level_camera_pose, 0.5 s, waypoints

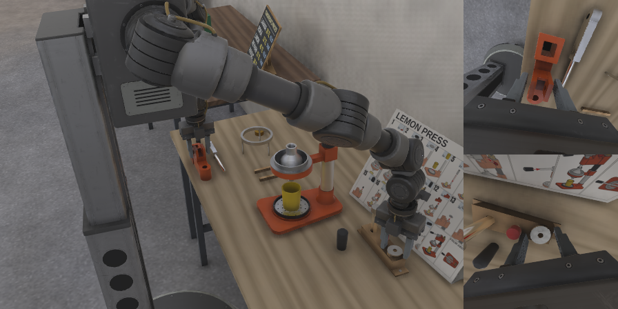R 364 918 928, 0 100 0, 75 0 -66, 51. L -169 903 1417, 0 100 0, 95 0 32, 49. Base. Camera 973, -4 54 84, 100 6 0
R591729482500600500575500434051 L458726604500600500595500532049 B500500500

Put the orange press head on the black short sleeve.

R591729482500600500575500434000 L458725604500600500595500532000
